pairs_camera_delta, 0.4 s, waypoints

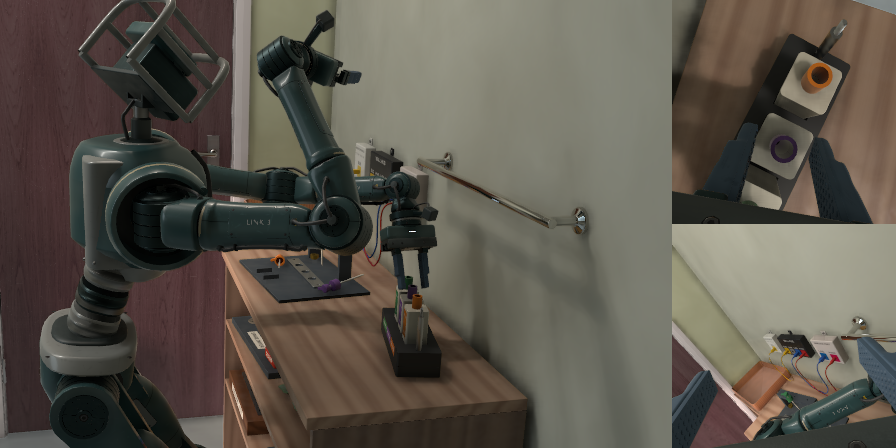R -15 -300 1533, 37 -14 92, 86 43 -28, 110. L 163 125 1720, 9 98 -18, -95 3 -32, 42. Base. Camera 689, 5 -97 -24

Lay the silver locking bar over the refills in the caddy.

R: position x=+0 y=+0 z=+0 | L: position x=-3 y=-41 z=-2 rotation rx=+1.4 ry=+0.0 rz=+0.2 grip=+33 | base forward=+0 left=+0 turn_left=+0.0
